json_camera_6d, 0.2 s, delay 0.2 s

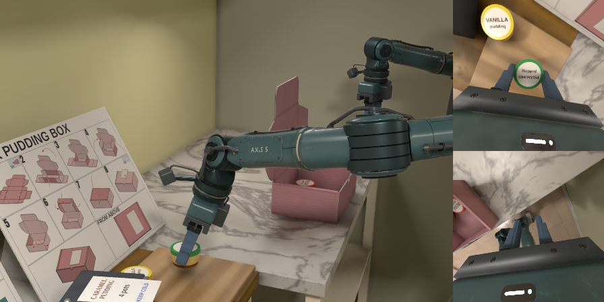R 405 -75 1621, -2 96 29, 66 -20 73, 30. L -76 186 1088, -36 88 31, 11 -29 95, 54. Base. Camera 549, 1 -96 -29
{"right": {"position": [0.405, -0.075, 1.621], "rotation": [-0.754, -0.204, 0.625, 0.657, -0.203, 0.726], "gripper": 0.030}, "left": {"position": [-0.076, 0.186, 1.088], "rotation": [-0.925, -0.379, -0.010, 0.110, -0.295, 0.949], "gripper": 0.054}, "base": [0.000, 0.000, 0.000]}

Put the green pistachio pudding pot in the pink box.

{"right": {"position": [0.405, -0.075, 1.621], "rotation": [-0.754, -0.204, 0.625, 0.657, -0.202, 0.726], "gripper": 0.030}, "left": {"position": [-0.044, 0.123, 1.094], "rotation": [-0.922, -0.387, 0.022, 0.143, -0.287, 0.947], "gripper": 0.052}, "base": [0.000, 0.000, 0.000]}
